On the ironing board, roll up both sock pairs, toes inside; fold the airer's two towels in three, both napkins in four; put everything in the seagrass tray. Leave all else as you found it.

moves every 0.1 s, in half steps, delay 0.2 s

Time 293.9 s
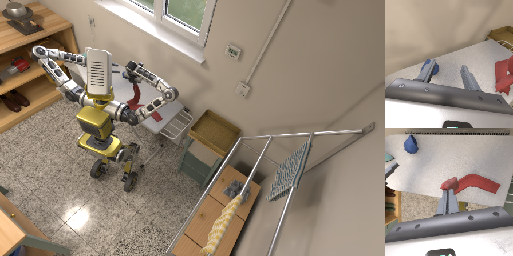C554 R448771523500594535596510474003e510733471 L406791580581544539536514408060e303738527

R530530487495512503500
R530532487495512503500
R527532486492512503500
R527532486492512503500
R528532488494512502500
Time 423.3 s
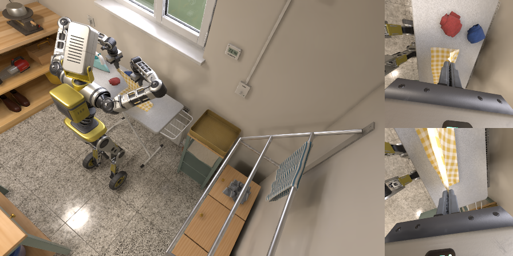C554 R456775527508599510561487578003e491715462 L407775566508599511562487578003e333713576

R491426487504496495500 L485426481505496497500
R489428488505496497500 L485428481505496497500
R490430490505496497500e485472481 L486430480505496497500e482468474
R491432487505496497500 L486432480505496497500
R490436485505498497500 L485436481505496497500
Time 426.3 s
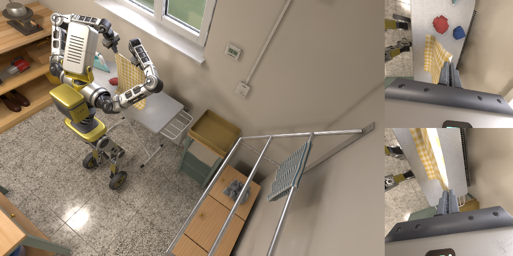C554 R461745535514597521555475580002e486705460 L409745570514597521555475580003e330702568

R530554543503500498500 L530552543503500498500
R528552539503500498500 L528550539503500498500e520518511
R528550539 L528550539503500498500
R528550539502500499500 L528550539
R528550539503500498500 L528552539503500498500
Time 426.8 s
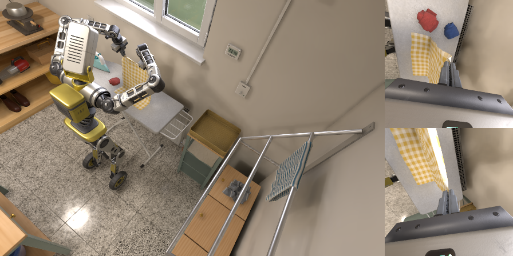C554 R470760548516596523555472579002e488711468 L418760583515596523555472579003e337708573

R528552539 L529550541
R528552539503500498500 L528550539
R528550539e498520528 L528550539502500496500
R528550539503500498500e498520528 L528552539
R528550539e498524528 L528550539503500498500
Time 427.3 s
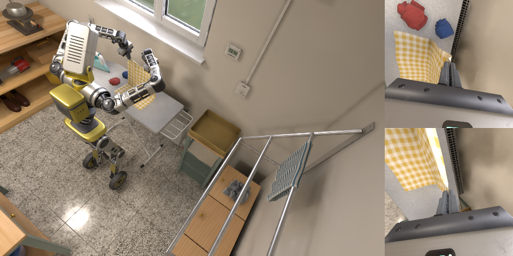C554 R477774559517595525554470579002e489718475 L426773594516596524554471579003e344715576

R528552539 L528550539
R528550539503500498500 L526550538
R525548536 L524550534503500498500
R522546531503500498500 L522548531
R519546528 L521544530503500498500
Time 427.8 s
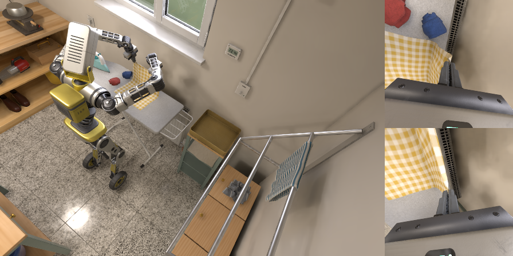C554 R484787569518595526554468578002e488725484 L433787604518595526554468578003e352723578

R518546526503500498500 L519544528
R520544525 L518544526503500498500
R517542525 L517544525
R515540521502500499500 L515540521
R514534520503500498500 L514534520502500499500
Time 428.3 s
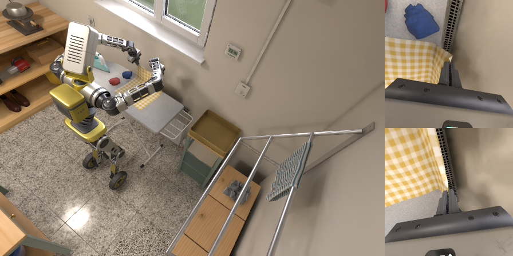C554 R490799576520594528553466577002e486733490 L438799612519594528553466577003e358732579

R511526516 L511526516503500498500
R508520511503500498500 L508520511503500498500
R505512507 L503512505
hold
L500500500
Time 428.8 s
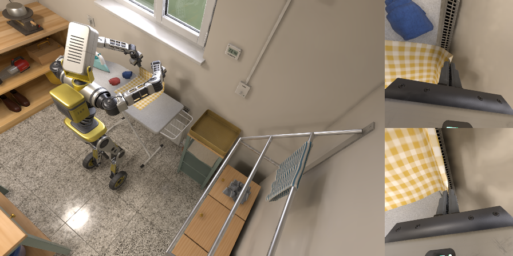C554 R492807581521593530553463577002e485738494 L441807616521593530553464577003e363738579

hold
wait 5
R489500484498500501500 L491500484
R480500468 L480500468498500501500
R473504458497500502500 L471504459497500502500
R469510456 L469508456495500503500e472480505
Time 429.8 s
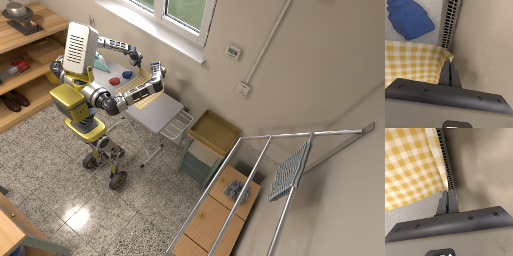C554 R491807579521593529553464577002e485738493 L440807614521593530553464577003e362738579

R469516456495500503500 L468516454495500503500e476482504
R469520456495500503500e511492480 L468522454495500503500
R469526456495500503500e509494481 L470528457495500503500
R471532459495500503500e509500484 L472532461495500503500
R474536462495500503500e508506490 L474536462495500503500
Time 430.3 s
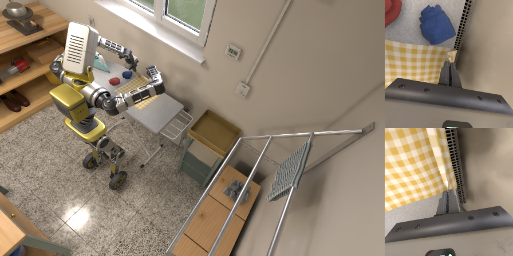C554 R483811567519595526554468578002e489735487 L432811602518595527554468578003e355733581

R477540467495500503500 L476538466495500503500
R481540472495500503500 L481540472495500503500
R483540475495500503500 L484540477495500503500
R485538479495500503500 L486538480495500503500
R487536482495500503500 L487534482495500503500
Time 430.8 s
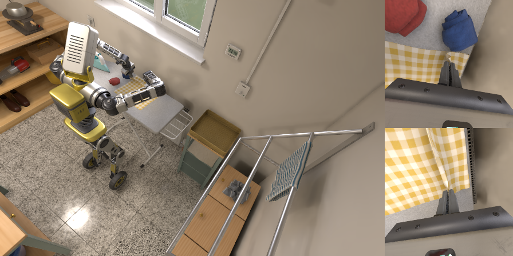C554 R477821558516596522555473579002e491737484 L426821593515596523555473579003e353735582

R491532487495500503500 L490532485495500503500
R493530490495500503500 L493530490497500502500
R495526493497500502500 L495526493497500502500
R497520495497500502500 L497520495497500502500
R498512497 L498512497497500502500
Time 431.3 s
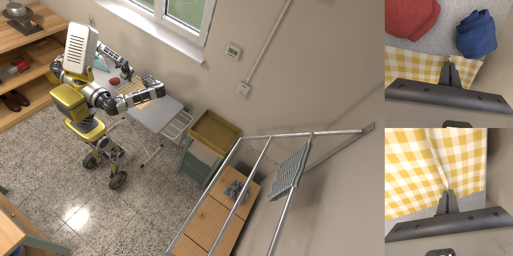C554 R474829554513597518556478580002e491742485 L423829589513597519555477580003e353740582

hold
hold
hold
R498498497500500500513 L498498497500500500513
R494498492500500500528 L494498492500500500528
R492496489 L492496489
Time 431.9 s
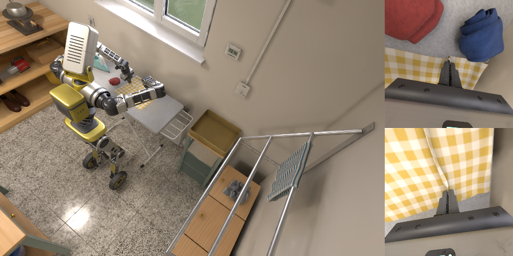C554 R474832553512598517556479580002e491743485 L423832589511598517556479581003e354742582

R492492489 L492494489
R493486490 L492486489
R494480492 L491480491
R492476489497500502500 L493476490498500501500
R490476485495500503503 L491476487497500502503e492480499
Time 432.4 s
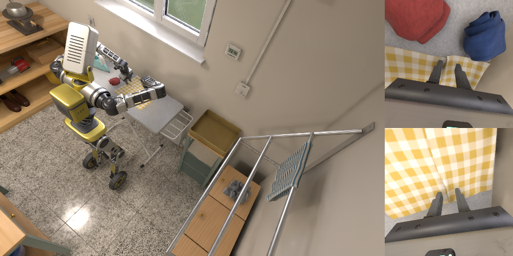C554 R472830551512598517556479580030e492742484 L421830586511598517556479581031e352740583

R485478479495500503500e502480489 L484478477495500503500e492478499
R481480469495500503500e504480485 L478480469495500503500
R474484460495500503500e506484481 L472484461495500503500
R471490455495500503500e508488477 L469488456493500505500
R468494451495500503500e506490481 L467494452493500505500
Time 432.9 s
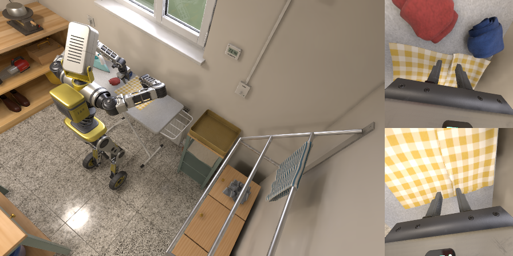C554 R469824546510599514556483581033e493737481 L417824581510598514556483581034e349735582

R467498450493500505500 L467498452495500503500
R471502455 L471504455495500503500
R476504463497500502500 L476508458e475552513
R477506467495500503500 L479508463497502502500e453620520
R475512464495500503500e499504498 L474512467495500503500e443654513
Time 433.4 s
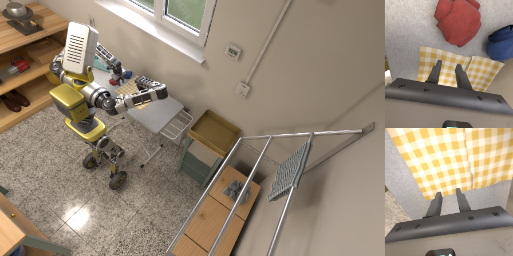C554 R461822533507599510557488582033e495735476 L409822569507599510556488582034e346732583

R471518459495500503497 L469518466495498503497e452642497
R475524461495500503500 L472524466497498502500e469606487
R479528466495500503500 L479528470497500502500e482574485
R487530478495500503500 L486530480495500503500e492546489
R492528489495500503500 L492528489495500503500
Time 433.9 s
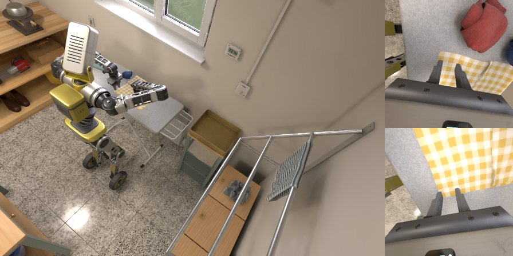C554 R454826523504600506557493582030e495736474 L402826559504600506557493582031e334764584

R497518495 L497518495497500502500
L500508497
hold
hold
R500504500 L500504500
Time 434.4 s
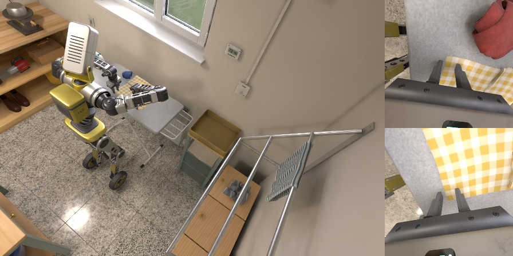C554 R452832520502600503557496582030e496740475 L400832556502600503557496582031e333771582

R498508501 L500508500
R497512500 L499510498
R497510500498500501496e503518498 L502510499500500500496
R500506500 L503506500
R502502503500500500495 L502502503500500500494
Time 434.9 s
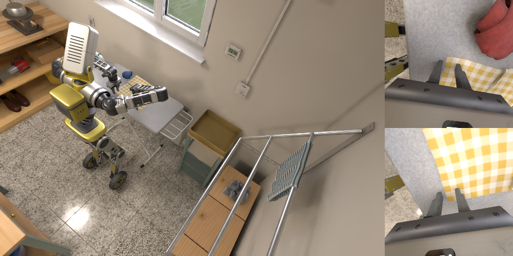C554 R452833520502600503557496582030e496741476 L400833556502600503557496582031e333771582

R503502505 L503502505500500500496
R503502505500500500496 L505502507500500500494
R503502505 L505502507
R503502505500500500495 L503502505500500500495
R505502507 L503502505
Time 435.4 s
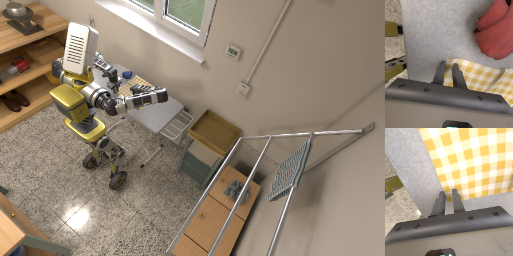C554 R452833521502600502557497582018e496742476 L401834556502600503557497582018e334772582

R505502507500500500496 L503502505500500500496
R506502508 L506502508
R506502508500500500497 L507502510500500500497
R505502507
L502502503500500500497
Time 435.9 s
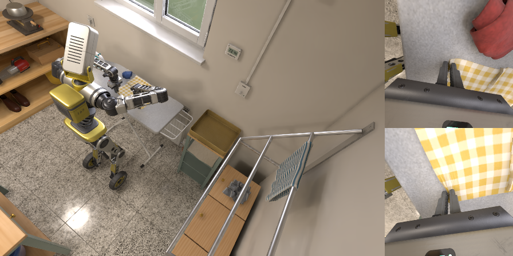C554 R453833522502600502557497582006e496742476 L402834558502600503557497582008e334772582

L501502502
hold
R502500503 L501500502500500500504
R505490504498500501500 L502490503498500501500
R507478507 L503478505
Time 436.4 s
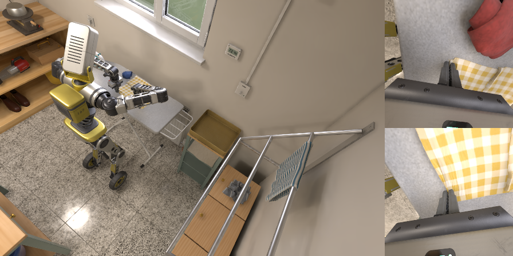C554 R453833522502600502557497582002e496742476 L402833558502600503557497582003e334772582

R508466511500500500500 L506464508500500500500
R509458513503500498500 L508456514503500498500
R514450520505500497500 L512450521505500497500
R518446526505500497500 L517448525505500497500
R523448533505500497500 L523448533505500497500
